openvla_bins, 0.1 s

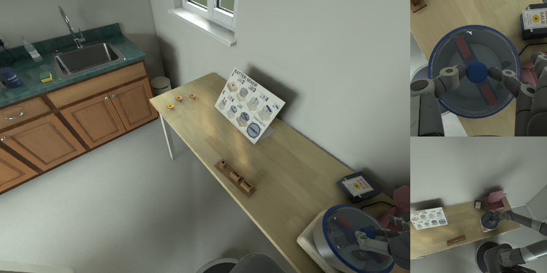R 528 312 585, -3 16 99, 99 -11 5, 36, tips 0 -33 174, 30 94 176, 0 26 175, -30 95 177. Base. Head 48 51. Camera 908, 0 -63 -78

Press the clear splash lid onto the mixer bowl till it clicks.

128 124 123 128 128 128 60 128 128 128 128 128 128 128 128 128 128 128 128 128 128 128 128 128
